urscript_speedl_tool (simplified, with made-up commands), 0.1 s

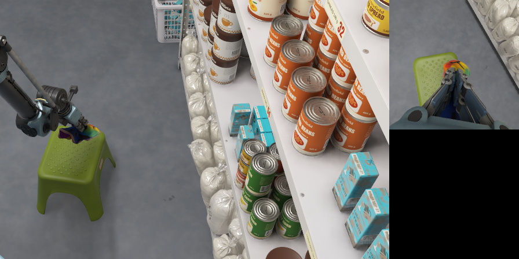R -309 1532 1259, 25 91 33, 85 -4 -53, 5. Camera 1943, 6 77 63, 100 -8 0

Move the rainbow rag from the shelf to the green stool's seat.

speedl(in_tool([-0.113, -0.084, 0.173, 0.13, -0.12, -0.19]), a=5)
rq_move(255)
